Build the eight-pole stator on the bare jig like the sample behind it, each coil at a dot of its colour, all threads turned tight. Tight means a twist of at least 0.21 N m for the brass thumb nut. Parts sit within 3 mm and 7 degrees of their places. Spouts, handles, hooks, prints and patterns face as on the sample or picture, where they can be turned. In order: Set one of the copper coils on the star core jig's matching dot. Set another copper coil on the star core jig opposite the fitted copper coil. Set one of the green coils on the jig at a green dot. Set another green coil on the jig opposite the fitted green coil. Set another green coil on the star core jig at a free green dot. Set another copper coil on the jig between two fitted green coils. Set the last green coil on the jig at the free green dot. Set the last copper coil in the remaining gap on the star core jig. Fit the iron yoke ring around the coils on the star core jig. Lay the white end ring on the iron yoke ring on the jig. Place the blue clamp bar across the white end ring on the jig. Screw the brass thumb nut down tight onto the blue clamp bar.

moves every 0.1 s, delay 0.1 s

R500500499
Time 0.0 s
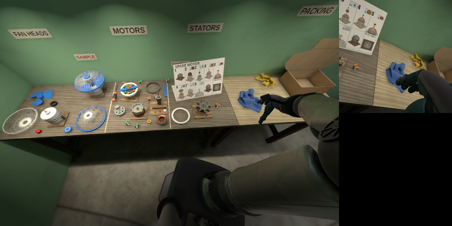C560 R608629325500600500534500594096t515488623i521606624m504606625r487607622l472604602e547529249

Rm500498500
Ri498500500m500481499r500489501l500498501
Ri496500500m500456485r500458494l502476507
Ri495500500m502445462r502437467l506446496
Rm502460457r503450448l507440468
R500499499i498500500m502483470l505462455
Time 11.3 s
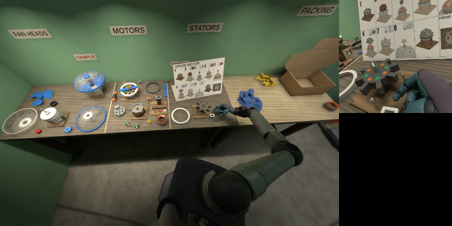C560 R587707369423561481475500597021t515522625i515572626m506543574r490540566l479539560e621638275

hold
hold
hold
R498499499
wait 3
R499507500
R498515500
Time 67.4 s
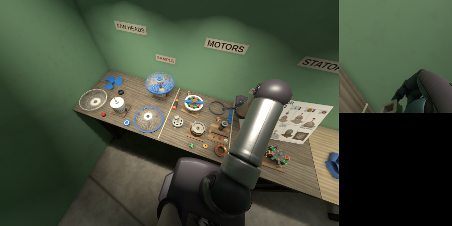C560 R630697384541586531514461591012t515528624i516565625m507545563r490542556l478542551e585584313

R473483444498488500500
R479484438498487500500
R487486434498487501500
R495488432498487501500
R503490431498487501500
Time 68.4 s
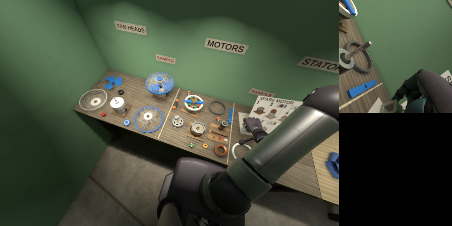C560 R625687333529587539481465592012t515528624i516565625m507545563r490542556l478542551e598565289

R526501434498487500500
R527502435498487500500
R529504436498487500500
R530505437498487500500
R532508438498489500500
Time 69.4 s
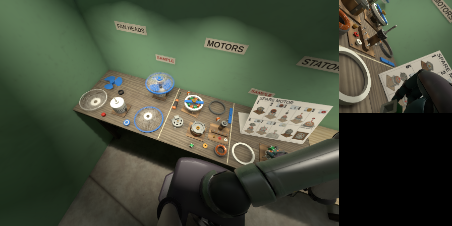C560 R649696283517589543455468584012t515528624i516565625m507545563r490542556l478542551e620580267

R502523495
R499512499
hold
hold
hold
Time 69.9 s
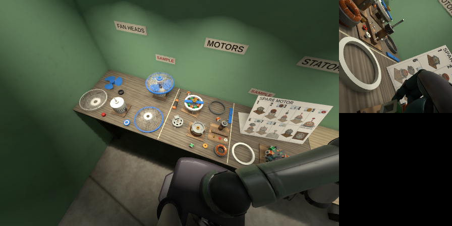C560 R650703281517589543455468584012t515528624i516565625m507545563r490542556l478542551e624589264

hold
hold
hold
R498499500
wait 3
R501498500500498500500
R503498500
R505499501500498500500
R507499503
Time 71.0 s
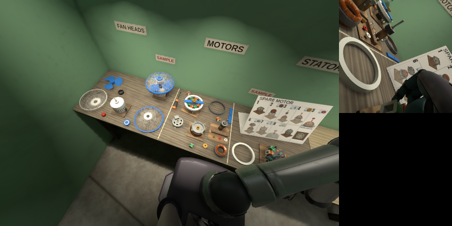C560 R650703281517589543454468583012t515528624i516565625m507545563r490542556l478542551e624589264

R509499504
R510499505
R509499505
R509499504500500499500
R507499503
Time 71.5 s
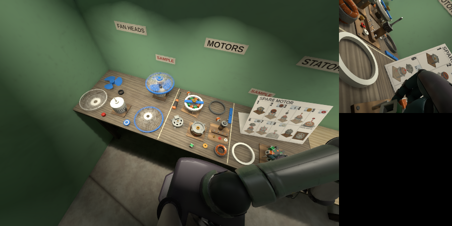C560 R654703283516589543454468583012t515528624i516565625m507545563r490542556l478542551e624591265

R506499502
hold
hold
hold
hold
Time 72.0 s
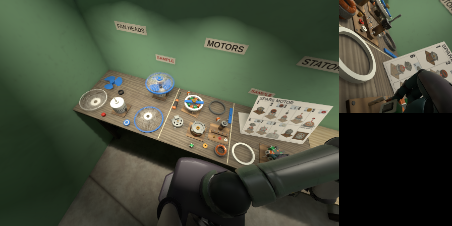C560 R657703284517589543453469583012t516529624i516565625m507545563r490542556l478542551e624591265

Rt500506499i501494499
Rt500499500i500499500
Rt500498500i500502500
Rt500498500
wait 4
R499491500
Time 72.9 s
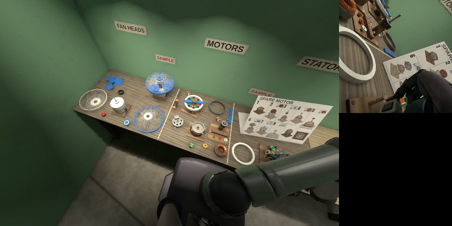C560 R657703284517589543453469583016t516526624i516568625m507545563r490542556l478542551e624591265

R499479500500499500500
R497466505498495501500
R492458514495488502500t500499500i500499500m500500501
R487458527493483503500i499500500m500499504r500499504l500500502
R482464539492480504500t499499500m500498507l500499503
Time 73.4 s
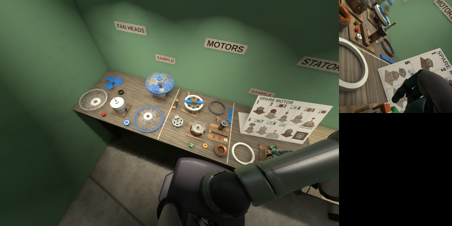C560 R656692287512590541447470580016t516526624i516568625m507545563r490542556l478542551e621584268

R479474546492479504500t499499500i499501500m500498508r501497504l501498506
R476483551491479503500i500501500m500498504r500499505l501499503
R475490553491479502500t500499500i500501500m500499503l500500502
R474494554491479501500m499500502r500501503l500500502
R473497553491479501500r500500502
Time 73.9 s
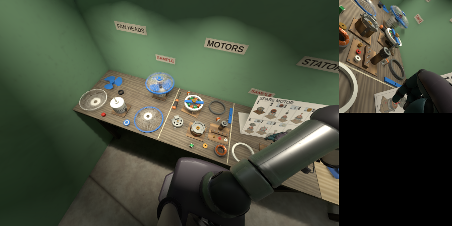C560 R647683307497595531426477564016t515525624i515569625m507542572r490540563l478540556e611578282

R471498553491479501500m500501502r500500502
R469498552491479500500l500500501
R466498551491479499500r500500501l500500501
R464499548491480499500
R461499546492480498500
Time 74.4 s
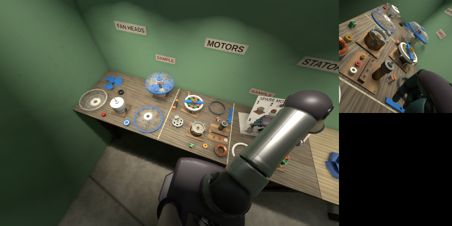C560 R634683328489598515410484541017t515525624i515570625m507543574r490540566l478540558e601580298

R459499544492479498500l501499501
R456499542492479497500
R453500538492479497500
R450500534492479496500
R448503531492479496500e464507523
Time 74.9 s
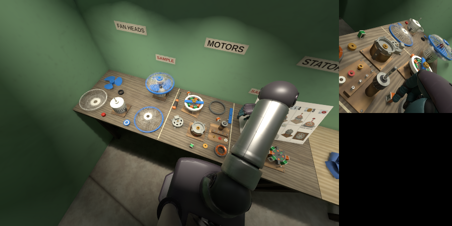C560 R616683346490600500401491513017t515524624i515570625m507543574r490540566l479539559e588584311

R448507529492480495500
R451516527493480495500
R457527523493480495500
R467535517494481495500
R480537510495485496500
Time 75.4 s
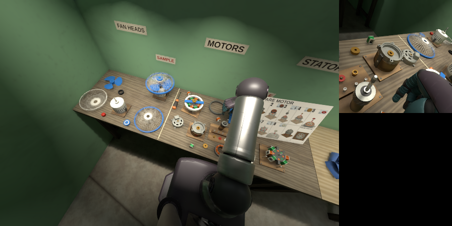C560 R597689358500599487401497484017t515524624i515570625m507543574r490540566l479539559e573589321

R490530504497490497500
hold
hold
hold
hold
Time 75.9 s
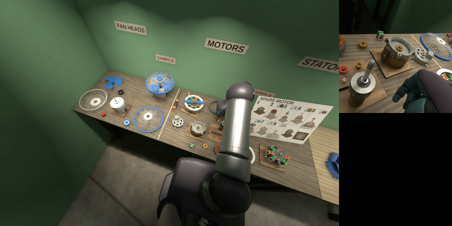C560 R593699360505598483404500472017t515524624i515570625m507543574r490540566l479539559e569599325

hold
hold
R501500498
R502500498
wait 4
R500510499t500497500i500503500
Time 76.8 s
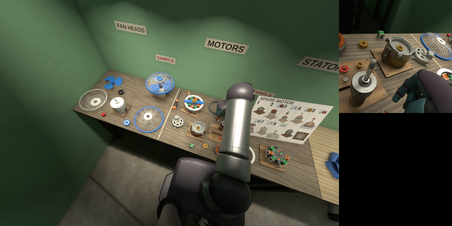C560 R594699359505598483404500473017t515524624i515570625m507543574r490540566l479539559e569599325

R499520499
R499527498i500502500
R500526498
R500522498
R500518499
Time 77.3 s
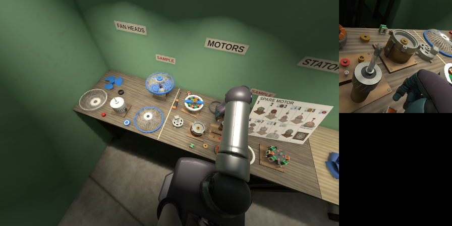C560 R594708359505598483404500473021t515522624i515572625m507543574r490540566l479539559e570605325

R500511499
R500505499
hold
hold
hold
Rt500512500i500489500
